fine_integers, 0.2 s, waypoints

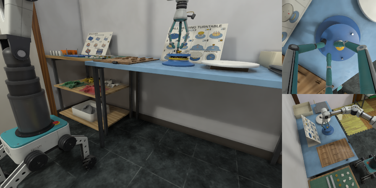R 611 -649 889, 3 0 -100, -98 -19 -3, 31, tips 0 -21 199, 20 11 200, -20 11 200. Base. Camera -274 -918 879, 81 49 -33, 52 -85 2
61079,-64887,88950,-24091,19874,-328,3121,0,-2093,19894,1956,1104,19990,-1967,1119,19967,0,0,0

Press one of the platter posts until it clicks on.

60851,-65025,89741,-24204,19983,-35,3589,0,-2851,20181,1959,1101,19996,-1908,1180,19963,6,1,3
